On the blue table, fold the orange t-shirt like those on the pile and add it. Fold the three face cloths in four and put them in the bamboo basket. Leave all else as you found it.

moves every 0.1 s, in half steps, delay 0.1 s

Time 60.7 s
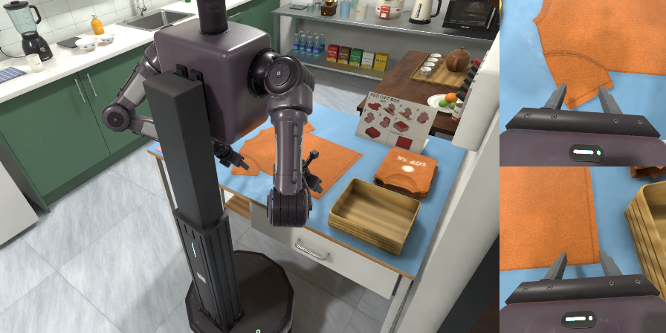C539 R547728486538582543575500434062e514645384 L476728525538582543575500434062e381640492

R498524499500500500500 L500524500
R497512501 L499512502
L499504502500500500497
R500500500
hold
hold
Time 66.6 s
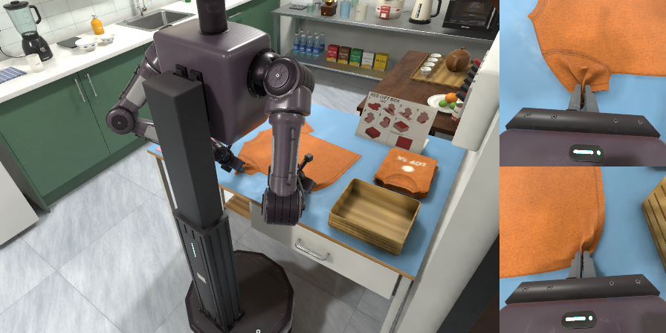C539 R543733491538582543574500433003e511649389 L477733525538582543575500434007e383642492

Le499508539
Le498512567
Le502514577
Le507514577
Le511512573
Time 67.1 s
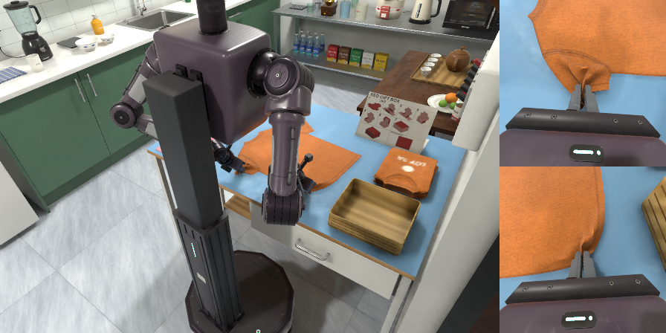C539 R543733491538582543574500433003e511649389 L477733525538582543575500434007e383645508

Le515510571
Le520508566
Le524506564
Le526506561
Le528504557
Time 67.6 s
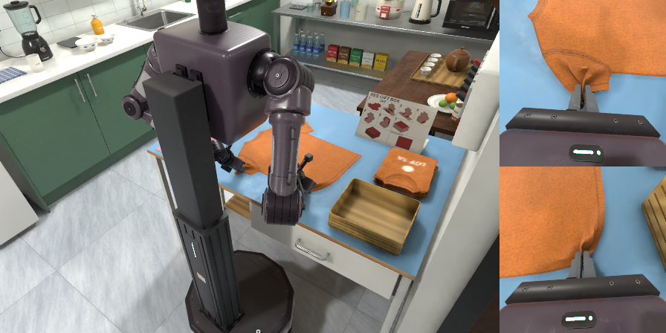C539 R543733491538582543574500433003e511649389 L477733525538582543575500434007e388646526

Le531504557
Le533504553
Le535502550
Le537500546
Re513502501 Le532500539
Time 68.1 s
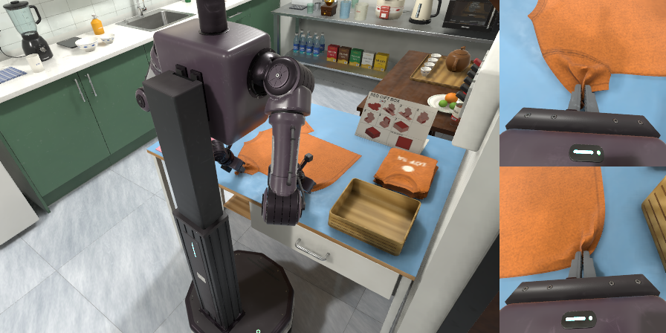C539 R543733491538582543574500433003e511649389 L477733525538582543575499434007e397647540

Re545504500 L497506501
Re572504502
Re580500504
Re578500511
Re576498514
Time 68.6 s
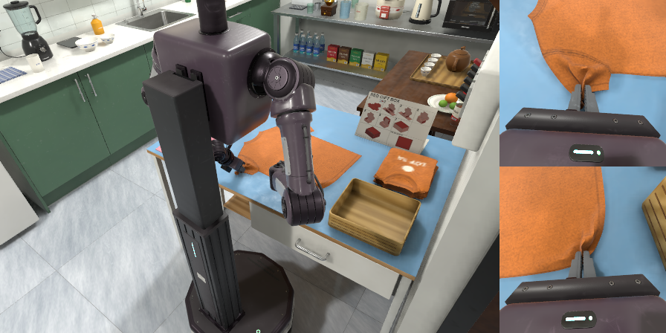C539 R543733491538582543575501433003e524649389 L477733525538582543575499434007e399647542

Re573496519
Re569496521
Re564494526
Re560492528
R500506500497498501500e552492525 L499504502
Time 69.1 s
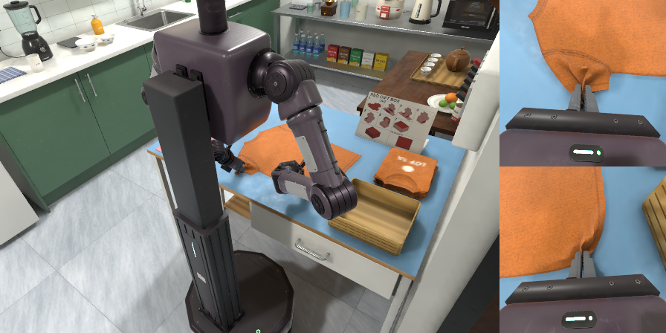C539 R543733491538582543575501433003e546647395 L477733525538582543575499434007e399647542

R500502500495498504500e535494515 L500494504497500505500
R502494501493500507500e518492504 L505480508493500507500
R505486503489500510500 L510464511490500508500
R507478507486500510500 L512454515489500510500
R506474509485500512500 L515450518486500510500
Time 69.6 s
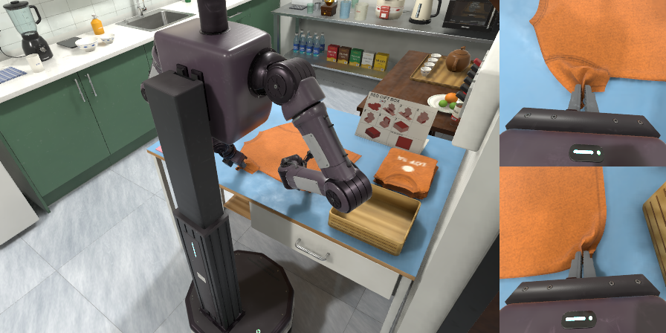C539 R544730492532587537575500434003e552645396 L479726528533587537575500434007e397643547

R506474509485500512500 L519450519486500510500
R507480507488500512500 L519458519489500510500
R509482508489500510500 L519466519489500510500
R507484507490500508500 L517468518490502508500e467494473
R507486507490500508500 L516472517491502506500e472514447
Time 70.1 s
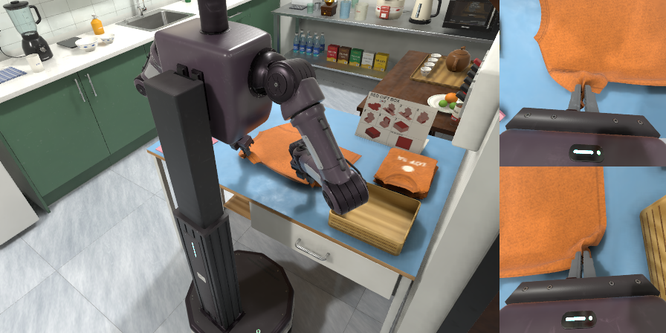C539 R547724495523594526575500434003e547646395 L485715534524593528575500434007e390637547

R507490507490500508500e453526508 L517478518491502506500
R507490507491500506500e451528514 L516480519493500507500
R509490508491500506500e440534524 L517480522493500507500
R513490510489500510500e425542538 L522480530493500507500
R514490511489500510500e417542554 L523482535491500511500
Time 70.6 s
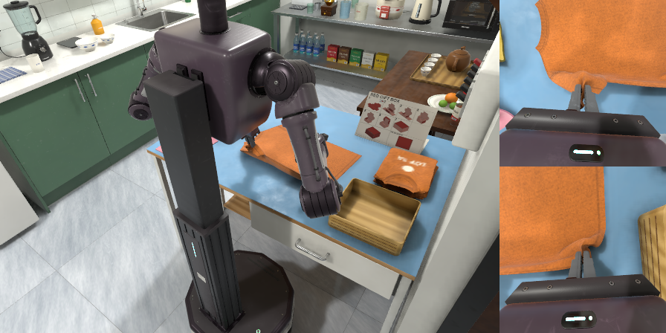C539 R549722497517597519575500434003e536653398 L489709539519596521575500433007e389648524

R517490515486500510500e414542571 L530482542490500513500
R518490516485500512500e418536591 L536482544488498512500
R519492519484500514500 L542486547488500512500
R519498519483500513500 L542492547487500513500
R519500519484500511500 L540500546485500512500
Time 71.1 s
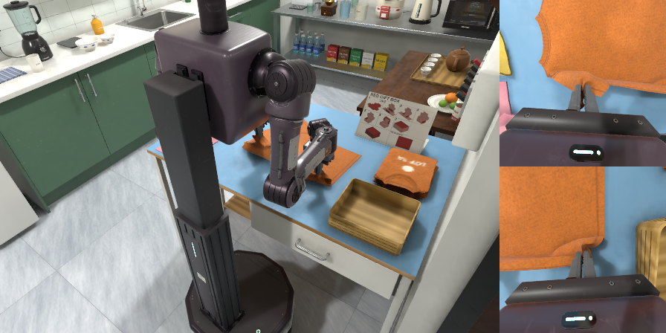C539 R555720502503600505575500434003e511664424 L500706552507599508575500434007e425663496

R519500519484500511500 L540506546486500510500
R517502518484498514500 L539508543488500512500
R517504518484500514500 L538512542487500513500
R517508515485500512500 L533522542487500513500e573492557
R517512515485500512500 L532530539487500513500e568486561
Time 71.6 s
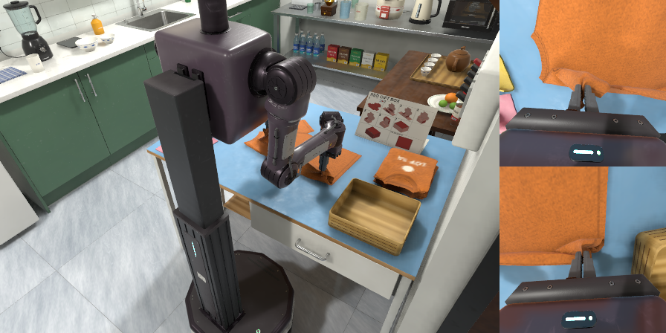C539 R560721507491599490575500434003e513664444 L510710564495600494575500433007e448663508

R515516514484500514500 L530536535487500513500e553484566
R513518513483500513500 L528540531486500510500
R513520510484500511500 L523544528486500510500
R511520509485500512500 L520546524487500513500
R509520505487500513500 L515544518488500512500
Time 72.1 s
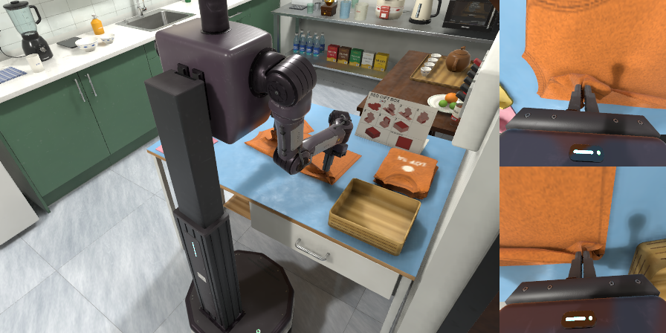C539 R564726511479595476575500434003e522662454 L518720572484597482575500433007e459659522

R505516503489500510500 L510538514490500508500
R502512501491500506500 L505530508494500506500
R500508500495500504500 L502520504495500504500
R499504497496500502500 L500510500
hold
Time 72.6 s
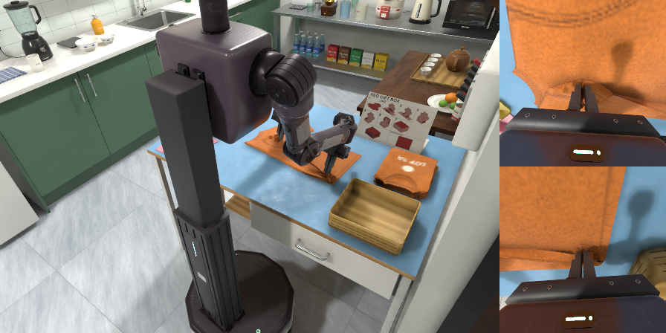C539 R565730512472590468575500434003e530659460 L520729575476594474574500433007e466652535

hold
hold
R498496496505500496500 L494490494504500498500
R494492494509500494500 L490480489505500496500
R492486490511500490500 L484470481506500494500
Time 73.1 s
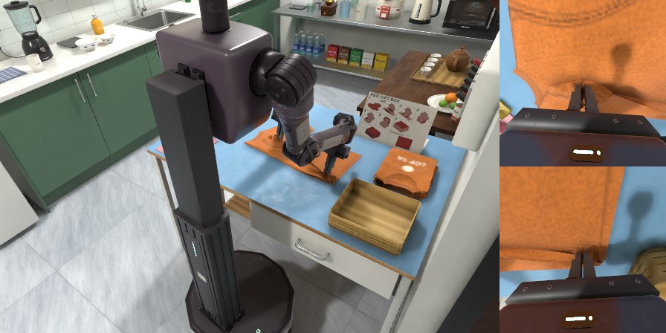C539 R565730511474592471575500434003e528660459 L520728574478595476574500433007e464654532

R490482486512500488500 L480464476510498492500
R488482485516500486500 L475462473511498490500
R486484484517500484500 L473460472511500490500
R487484483516500486500 L472462469511500490500
R487486483516500486500 L471466468512498491500
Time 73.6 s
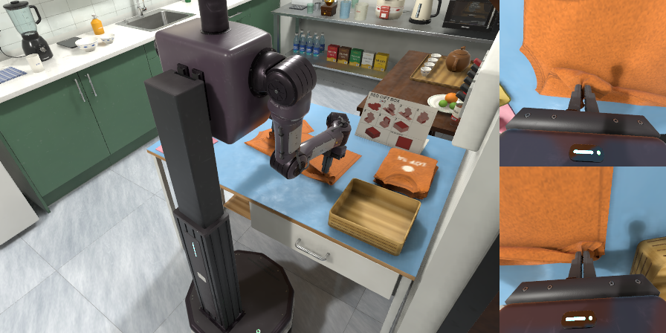C539 R562725507486598484575500434003e517664447 L513717567488598485575500434007e454662516

R486488484516498486500 L469466467514500490500
R485488482516500486500 L467466463515500488500
R484488481516500486500 L464468459515500488500
R484488481516500486500 L463474461515500488500
R484492481516500486500 L463484461515500488500
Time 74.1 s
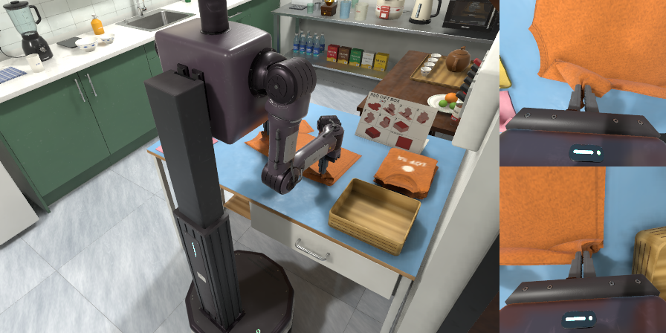C539 R559722503498600498575500434003e512664434 L505709558498600498575500434007e443664503

R482498480515500488500 L461496460515500488500
R478508475514500490500 L458512458513500487500
R476514474514500490500e556478410 L459526456512500488500
R477516476512500488500 L464530459512500488500
R482514480511500490500 L471528470511500490500
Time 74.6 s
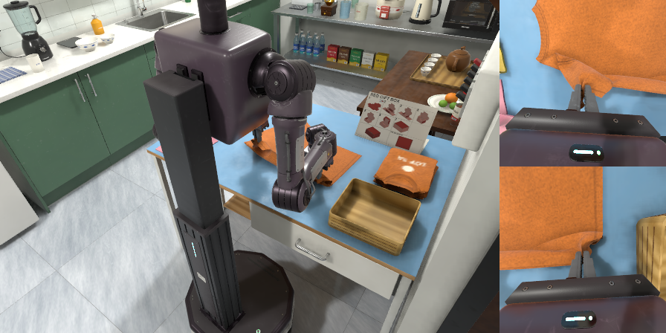C539 R553724497510599511575500434003e519661412 L495711547509599511575500434007e416662497

R494508491503500499500 L489516491501500498500
R504500505493500507500 L505500510491500506500
R513494513485500512500 L520490524485500512500
R518492516483500513500 L528488531483500516500
R516496517482500515500 L531496533483500516500e622516493
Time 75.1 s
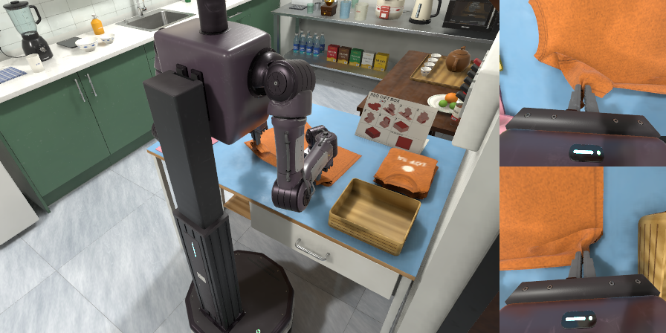C539 R554724498504600506575500434003e515663418 L496713549504600505575500434007e423663495

R512500515482500515500 L528506531483500516500
R510504514482500515500 L526516530483500516500
R510508514482500515500 L526524530483500516500
R509510512483500513500 L526528530484500514500
R510510511483500513500 L524530529484500514500
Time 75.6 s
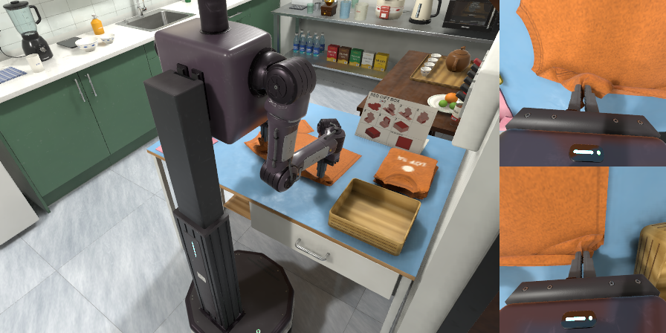C539 R557726502490599489575500434003e512664440 L504718558490599488575500434007e445664505

R510510511483500516500 L522532525483500516500
R508510510484500514500 L519532523484500514500
R506510509486500510500 L513530517488500512500
R506508506488500509500 L509524512489500510500
R503506502491500506500 L506518509493500507500
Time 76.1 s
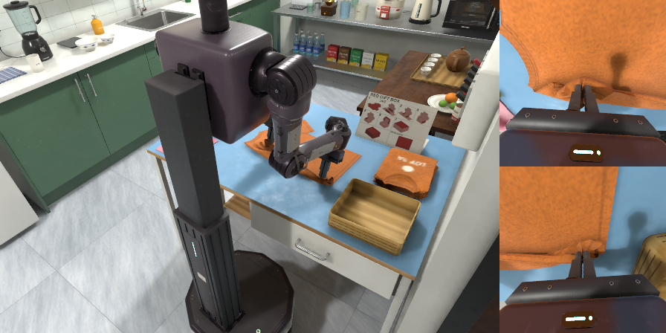C539 R560729505478594475575500434003e520663452 L509727563477594474575500434007e457660519

R502504501495500504500 L504512505495500504500
L502506501
L500500500
R499498497500500500500
hold
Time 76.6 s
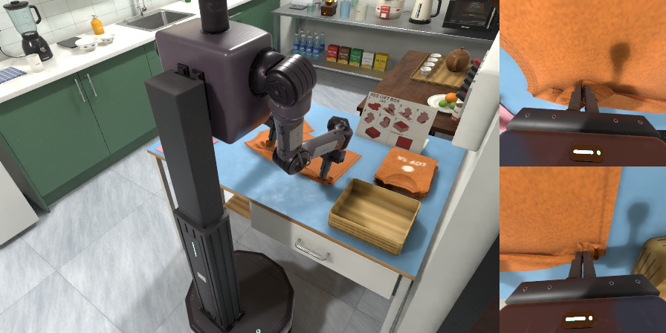C539 R560730505476593472575500434003e521662454 L510729564476593472575500434007e458659523

hold
R497496498502500497500 L496490495504500498500
R495490497506500494500 L492480490508500495500
R493486493510500492500 L487470483510500492500
R490482489514500490500 L482464480514500490500
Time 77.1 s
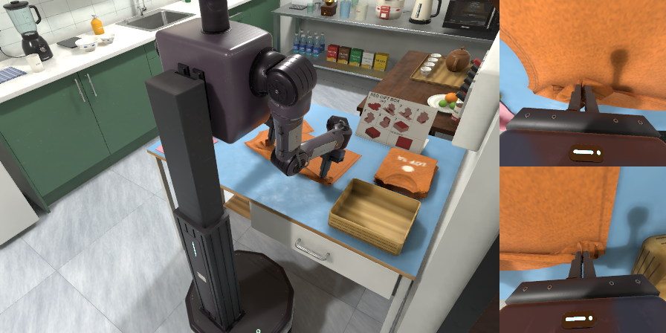C539 R560729505478594475575500434003e520663452 L509726563478594475575500434007e457660520

R489482491516500486500 L479462477516500486500
R487482490516500486500 L478464475516500486500
R488486488516500486500 L477470472516500486500
R488490488516500486500e484504457 L476474471516500486500
R487492487516500486500 L474480470516500486500
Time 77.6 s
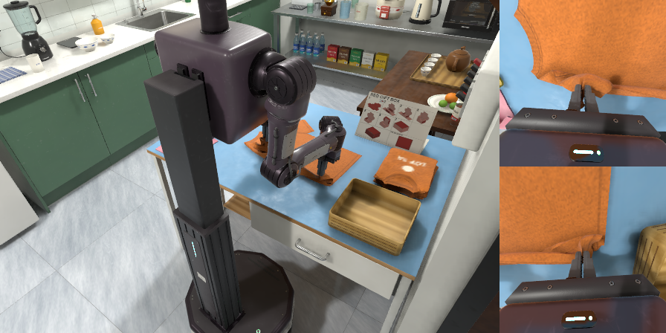C539 R557725503491599490575500434003e512664441 L503717557491599490575500434007e445664505

R485492486516500486500 L471484470517500487500
R484492483517500484500 L471486468517500487500
R483494482517500484500 L470488465516500486500
R483496482516500486500 L470490465517500484500
R483496485517500487500 L470492465517500484500
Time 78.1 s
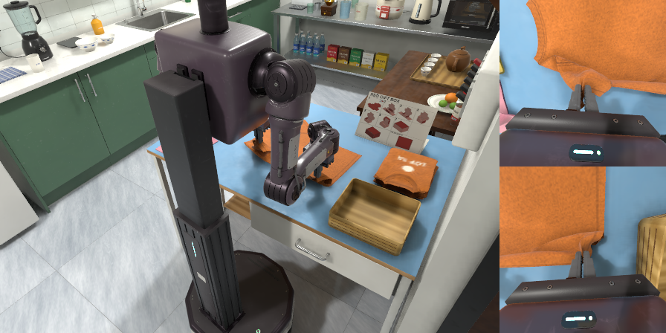C539 R553723498507600506575499434003e516663416 L495712547506599508575501434007e418662497

R482498487517500487500 L472498466514500485500
R481502486515500488500 L473504467513500487500
R485504486514498490500 L475510468512500488500
R487506487514498490500 L477514469511500490500
R488506488512500491500 L477518472509500489500e459428642
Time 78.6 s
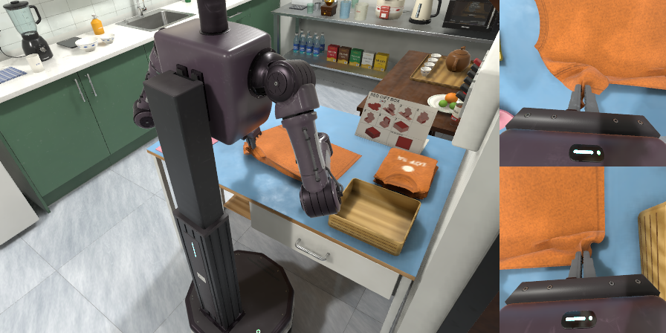C539 R548723495518596519575500434003e541651397 L488714538517596521575501434007e391649526

R488506488510500492500 L478520475509500489500e485434620
R488508488510500492500 L479520477510500492500
R488508488510500492500 L478520479510500492500e522470570
R490508489510500492500 L477522476510500492500
R488510488511500490500 L475524473511500490500
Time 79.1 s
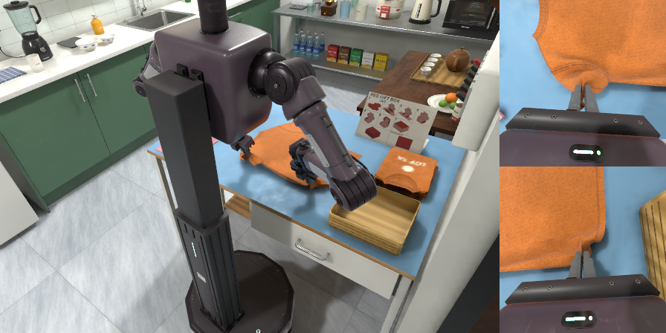C539 R545726492525593528575500434003e556642396 L483720532525592529575500434007e393637550

R487512487514500490500 L475526473512500488500
R488514485515500488500 L473532472514500490500
R488518485513500487500 L474536470515500488500
R488518488512500488500 L478532475514500490500
R491514492511502490500e492516514 L482528480511500490500
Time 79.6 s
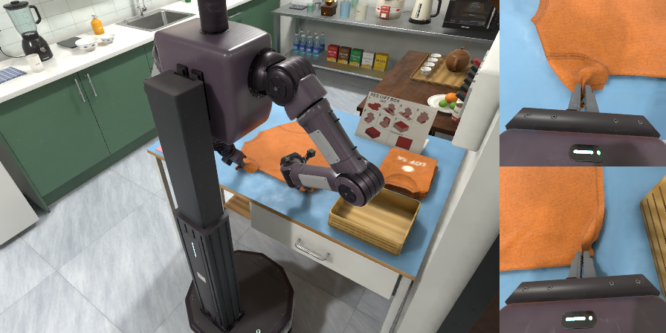C539 R542730489533587538576500435003e559641398 L477727525534586538575500434007e400643549

R493510493508502491500 L488522485509500494500
R495508497506500494500 L490516489505498496500
L494508494
hold
hold
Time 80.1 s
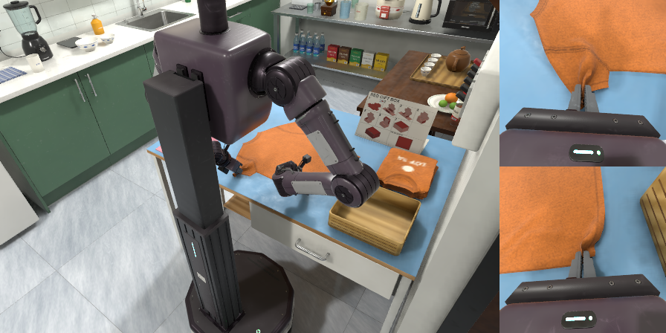C539 R541732488537582543575500434003e557644400 L474732522537582543575500434007e401647544

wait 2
R497502498 L498502499
R498506499500500500510 L498504499500500500506
R500504496500500500506 L499504497
R504502493500500500514 L499502497500500500510
R506502494
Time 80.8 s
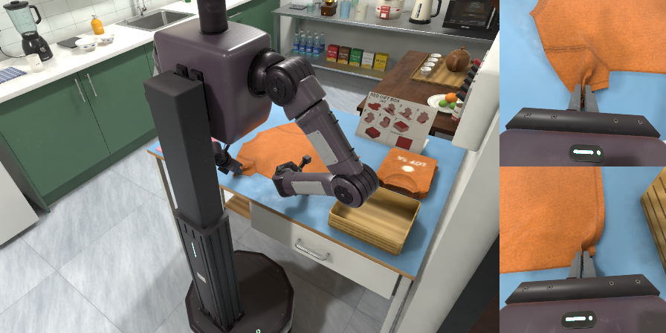C539 R541733487537582543575500434013e557644400 L474732522538582543576500435007e401648543

R504502493500500500513 L498502499500502500519
R507502493
R504502493498500499509 L500502500500500500509
R507502493
R504502493500500500509 L498502499500500500509
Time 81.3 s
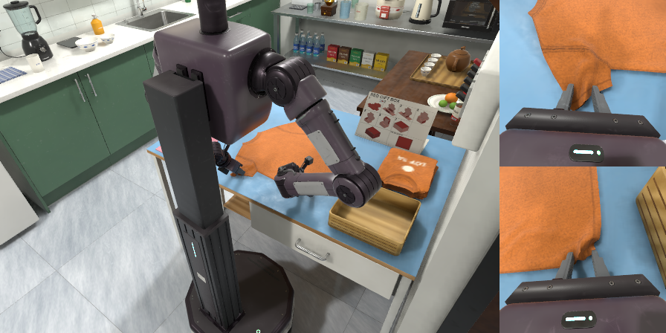C539 R543733486538582543575500434034e558643399 L474732522538582543575500434035e401647543

R507502493
R505502491500500500509 L498502499500500500508
R507502493
R506502494498498499508 L498502499499500502509
R507502493
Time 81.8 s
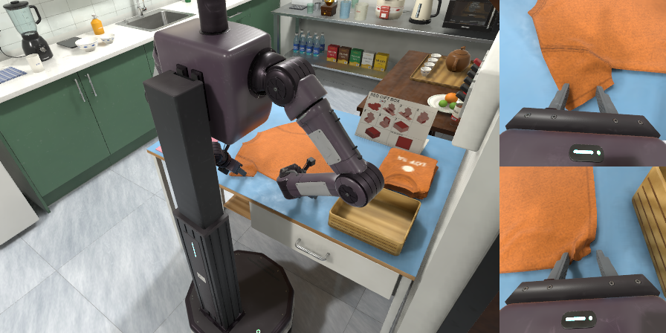C539 R545733484537582543575500434060e559641397 L474732522538582543575500434060e401648543

R506502494
hold
R502498497 L499498502502502501500
R501484498497496498500 L499484502501506503500
R500466500494490499500 L500466500500510504500
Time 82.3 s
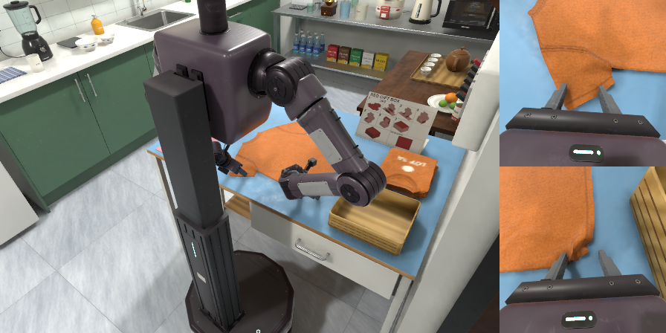C539 R545731483537583543576499435060e560640396 L474731522538582542574501433060e400647544

R500456500493484500500 L498456499500516507500
R501458498491478499497 L498458499499522509497
R498474499489474498500 L498476499498526511500
R497490501488472500500 L498492499500526512500
R498498499488472500500 L498498499500528512500
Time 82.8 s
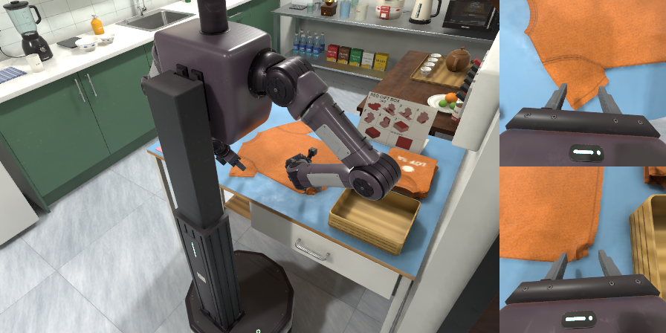C539 R546723484528586542588494453057e566631394 L474723522538586534558507419058e397640551

R499500497488472500496 L497500498500528512495e495470530
R499500497488474500500 L497500498500528512500
R499500497488474500500 L497500498497528512500
R498500496487472499500 L497500498497528512500
R499498497487472499495 L494500499500528512495
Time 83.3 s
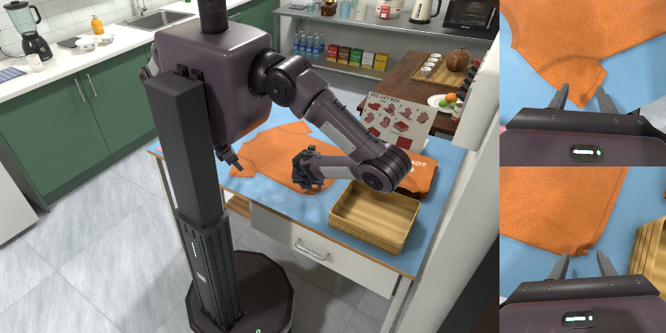C539 R546723483519591538597489478053e570626394 L474723522535591523534511406053e395632557

R499500497488472500500 L495498497500528512500
R499500497488472500500 L495498497499528513500
R499500494488472500500 L495500497497528512500
R500498496488472500496 L494500499498526511496
R500500496487472499500 L492500497500526512500
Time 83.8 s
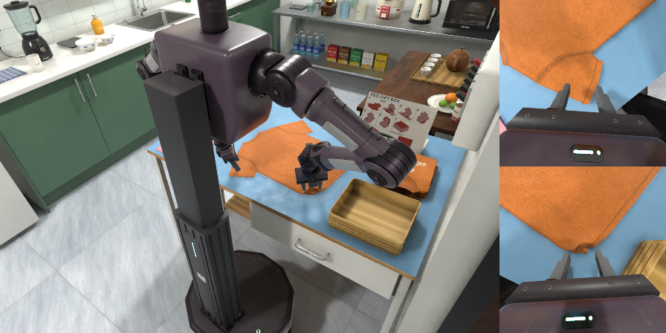C539 R546723482510595531599488507044e573624396 L473723522530594514506513401044e394627560

R500500496487474499500e511504521 L492500497499528513497
R499500494488474500500 L492500497499528513500
R499500497488472500495 L493500496499528513500
R500500496487472499500 L493500496497528512500
R501500494487472499500 L490502496498528511496
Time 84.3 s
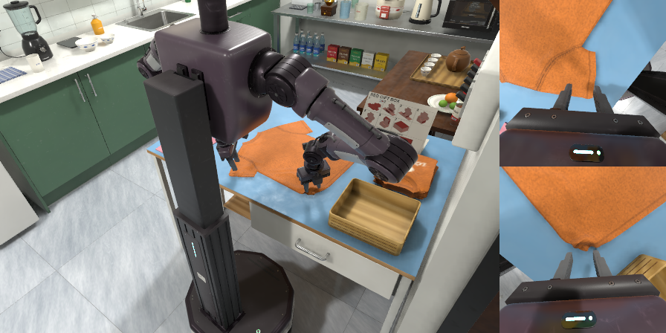C539 R546724482504598521594489534039e575626401 L471723522521598506479511403041e395626562

R499500494488472500500 L489502495500528512500
R499500494488472500495 L490502496499528513497e524512510
R500502496487474499500 L489502498499528513500
R501502494487474499500 L489502498499528513500
R501500494488472500500 L489500495499526513500
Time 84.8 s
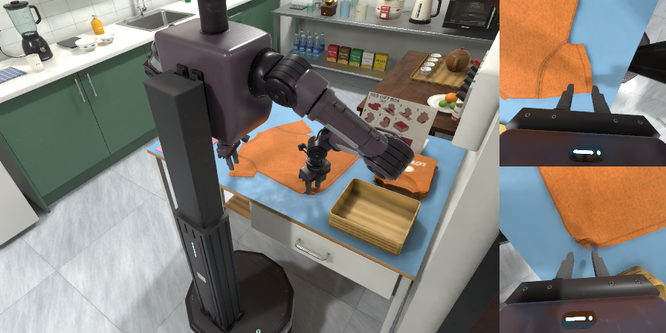C539 R547724480500599510581494558034e576629407 L469724521510599501452506412034e400628564

R501500494489472498497 L489502495500526512497
R499502494489476498500 L490502496501524510500
R499502494491482499500 L492502497499520509500
R499500494493486500500 L494500499500514507500
R500500496496492500500 L494500499500510504500
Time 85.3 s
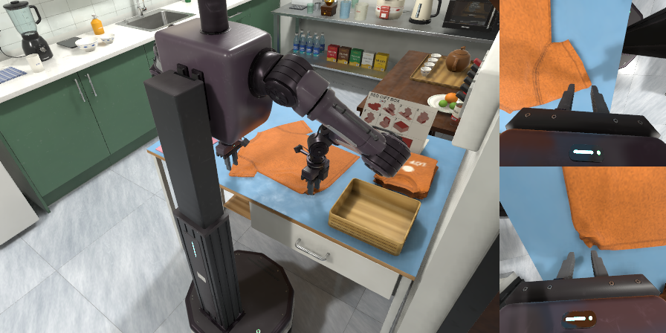C539 R547724479500600502568499573031e577631412 L467724521502600500436501423031e405631564

R499500497498496499500
hold
hold
hold
R496502500 L498500499502500501500
R493506500500500500497 L498502499502500501497
